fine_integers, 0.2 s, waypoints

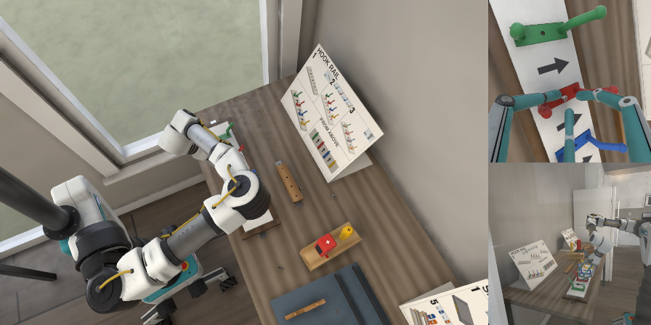R 496 103 58, 52 -9 -85, 50 -78 38, 26, tips 0 -22 201, 16 9 200, -16 9 200. Base. Camera 350 -448 1176, 15 40 -90, 85 -51 -9
49614,10251,5849,26533,8904,6974,2618,0,-2171,20050,1560,908,19964,-1644,896,19975,0,0,0

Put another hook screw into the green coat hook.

49781,10330,6630,27455,11879,3190,2430,0,-1913,19993,1626,958,19918,-1611,887,19979,4,1,-2
